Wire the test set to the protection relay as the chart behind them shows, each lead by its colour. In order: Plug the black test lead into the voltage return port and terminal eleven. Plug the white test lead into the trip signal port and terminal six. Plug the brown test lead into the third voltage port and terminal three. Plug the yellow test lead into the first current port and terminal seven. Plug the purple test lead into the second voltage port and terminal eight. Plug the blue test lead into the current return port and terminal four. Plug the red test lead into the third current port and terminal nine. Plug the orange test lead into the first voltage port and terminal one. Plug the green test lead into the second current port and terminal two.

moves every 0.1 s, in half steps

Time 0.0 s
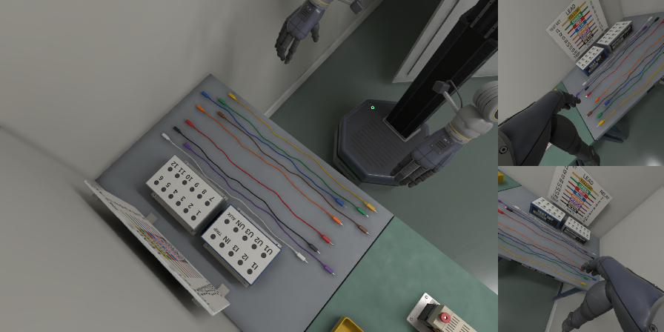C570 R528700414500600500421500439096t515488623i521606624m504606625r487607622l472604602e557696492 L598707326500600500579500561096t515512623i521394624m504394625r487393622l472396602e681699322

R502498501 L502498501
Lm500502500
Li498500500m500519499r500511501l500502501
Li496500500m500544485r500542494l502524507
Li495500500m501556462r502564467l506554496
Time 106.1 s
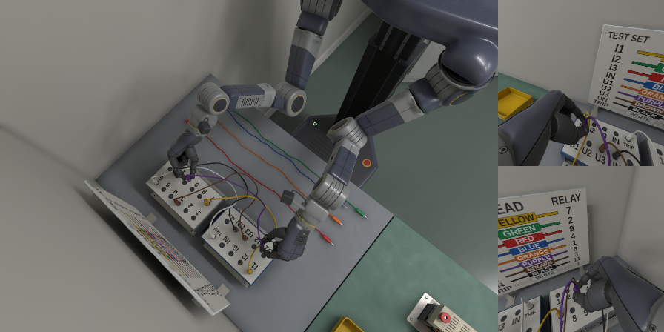C570 R444720321510574433401499484001t515535624i516556626m507545563r490543555l478542551e520731390 L499721272433574503505501600000t515463625i517442626m507455562r490457556l478458551e564729355

Rt503518494i503485494
hold
hold
hold
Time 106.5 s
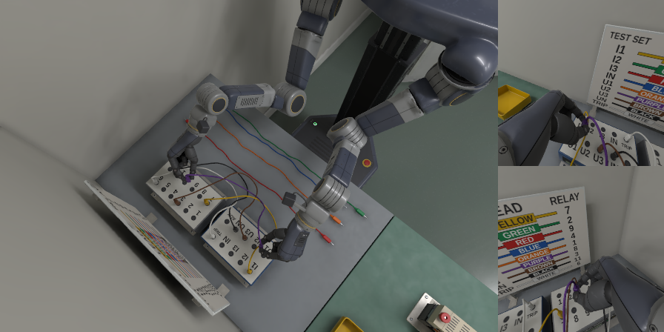C570 R444721321511573432401500484000t515536624i517557626m507545563r490543555l478542551e520731390 L499721272432573503505500600000t515463625i517442626m507455562r490457556l478458551e564729355

hold
hold
L502500501
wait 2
Lt504482493
hold
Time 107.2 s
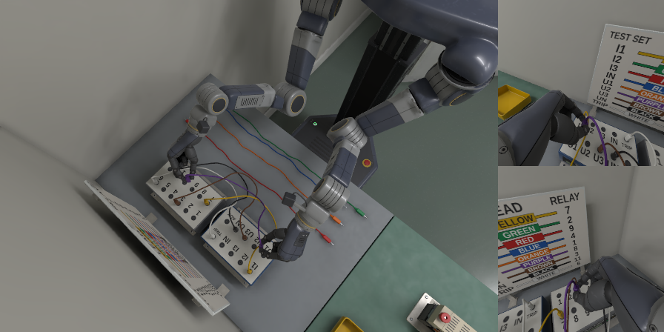C570 R444721321511573433401500484000t515536624i517557626m507545563r490543555l478542551e520731390 L499721272432573503505500600000t515463625i517442626m507455562r490457556l478458551e564729355

R502500499t504516494 L499500502
R508514492 L489510507t504484494i502515494
R516530483t504514495i501485494 L478520512i502515495
R516542483 L476536512t503485495
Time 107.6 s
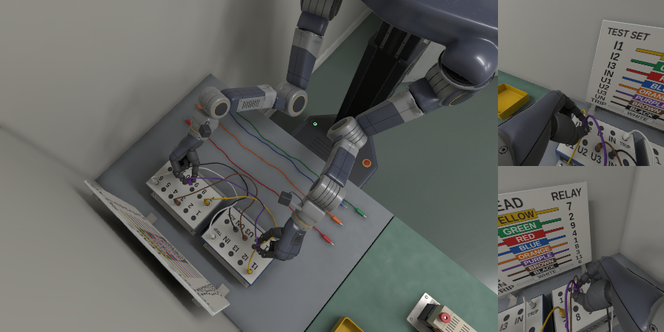C570 R446724319511573433401500484000t516536624i517557626m507545563r490543555l478542551e522732391 L496724273432573503505500600000t517463624i516442626m507455562r490457556l478458551e564730357

R513550486t503514495 L482546511i502514495
R510554491500502500500t502514495i502486495 L489550507t502486495
R507554496 L497548503
R504544501 L501538502
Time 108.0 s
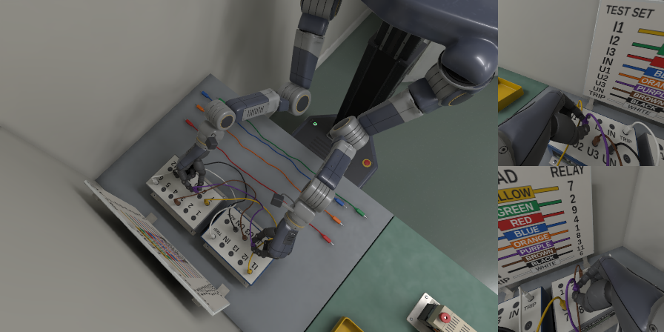C570 R447736317511573433401500484001t517536624i516557626m507545563r490543555l478542551e525737395 L493735274432573503505500600000t517463624i516441626m507455562r490457556l478458551e567734359

R502528501t500513496i503485495 L501526502t499487495i502516494
R503510495 L502514501
R502498491
R502494493 L502498501
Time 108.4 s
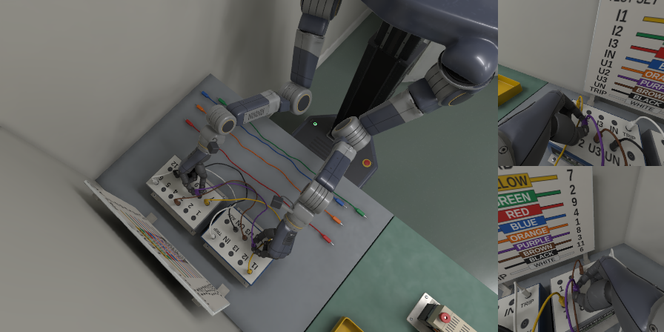C570 R447740315511573433401500484001t516535624i517557626m507545563r490543555l478542551e526738395 L493739274432573503505500600000t515464624i516442626m507455562r490457556l478458551e569735359

hold
hold
hold
hold
R503502503500498500500 L502500501
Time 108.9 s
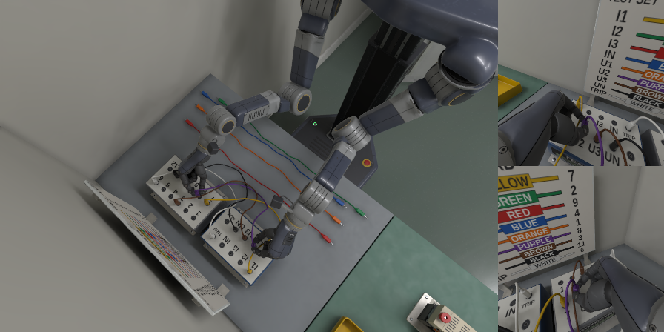C570 R448740315511573433401500484001t515535624i517557626m507545563r490543555l478542551e526738395 L493739274432573503505500600000t514464624i516442626m507455562r490457556l478458551e569735359

R503504503 L503502503
R503508503 L503506503
R502510501 L502510501
R502510501 L502510501
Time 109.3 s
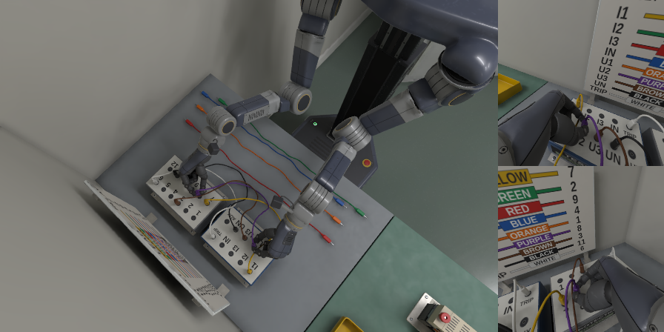C570 R448742315511573433401500484001t515535624i517557626m507545563r490543555l478542551e526739396 L493740275432573503505500600000t514464624i516442626m507455562r490457556l478458551e569736360

R501508502 L502508499
R501508502 L502508499
R502508501 L502508501502500499500
Rt501515495i502483494 L502508501t502484494i503517493
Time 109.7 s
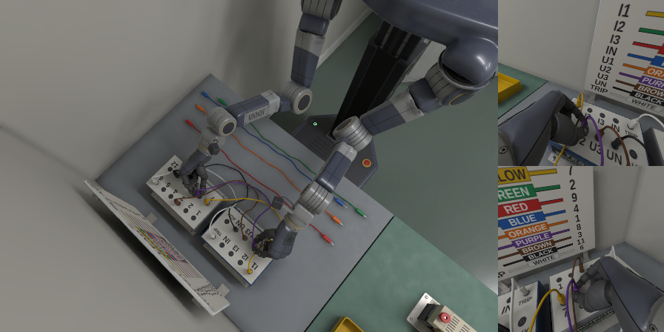C570 R448743316511573432401500484001t516535624i517557626m507545563r490543555l478542551e526739397 L494741275432573503505500600000t514464624i516442626m507455562r490457556l478458551e570736360

Rt501518494i502480492 Lt503481493i504520492
Rt502521492i503478490 Lt503478492i504522491
Rt502524491i503475489 Lt503475490i504525489
R502504499t503526489i505473487 Lt503473489i502527487
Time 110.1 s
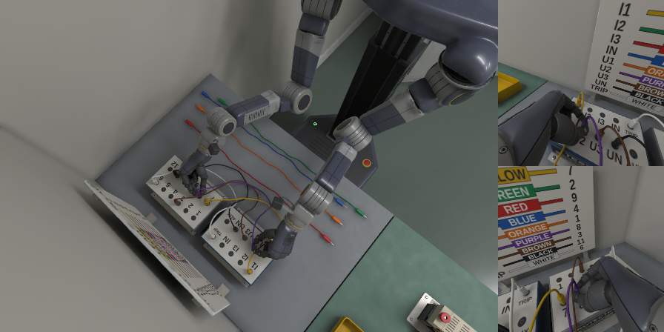C570 R447743316511573432401500484000t515535624i516556626m507545563r490543555l478542551e526739397 L494741275432573503505500600000t515463624i516442626m507455562r490457556l478458551e570736360

Rt504529487i506471485 Lt503472488i504529486
hold
R502504499t505536482i507464479 L501508502t505465482i507535480
R502510499501496504500t506537480i508462477 L501512502496504499500t505463480i507537478
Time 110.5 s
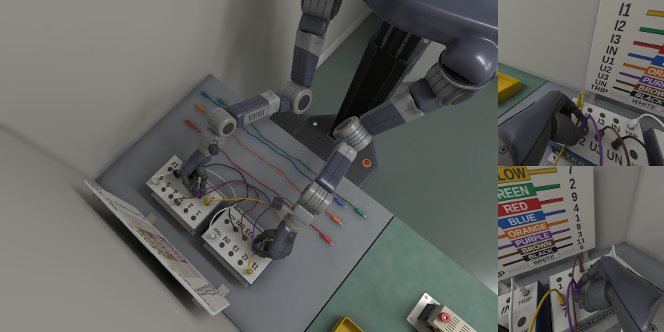C570 R447743315511573433401499483000t514536624i516556626m507545563r490543555l478542551e526739397 L493742274432573503505500600000t515463624i517443626m507455562r490457556l478458551e570736360

R502518499500492506500t505538480 L501520502494508500500
R502526499500492508500t506538480 L501530502494508500500
R502532499500492506500 L500532500494508500500
R501532498501494504500 L500532500495506497500
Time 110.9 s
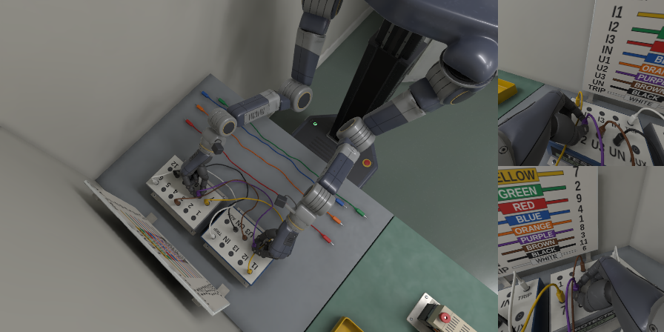C570 R448745316510572431403493478000t516537624i516557626m507545563r490543555l478542551e526741399 L494743275430572502511507599000t516462624i517442626m507455562r490457556l478458551e573739360

R501528498 L498530499
hold
L498530501503502495500
hold
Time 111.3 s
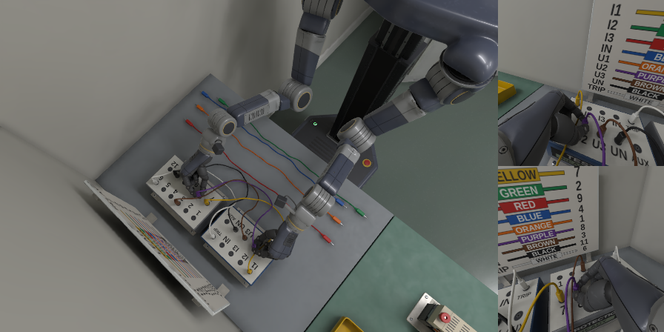C570 R447746315510572431403492477000t517537624i516557626m507545563r490543555l478542551e526741399 L494744274431572502512508599000t516462624i517442626m507455562r490457556l478458551e573739359

hold
R502512499502498499500t503535482i508462478r500500501 L501512502501500498500t504466482i507536479m500500501r500500501
R502502501t501523490i504476488m500500502r500500503l501499502 L504502501502500499500t502478491i504524489m499500503r500501503l501501502
R502500501500500500500t499503498i501496497m499499507r501496505l501499503 L504502501t499498498i500505497m500503506r500502508l501502505
